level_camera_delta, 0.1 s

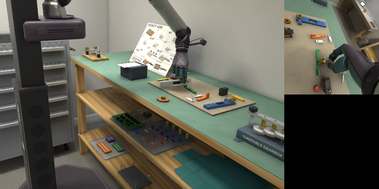R 218 389 1240, 6 99 10, -18 11 -98, 6, tips 14 35 124, 23 56 126, 6 56 125, -10 42 57, -22 42 51. Base. Camera 1301, 1 36 93, 100 -4 0

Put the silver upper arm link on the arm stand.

R498492498504502499494t504527489i498485494m499487493r500500500l500500500 B500500500
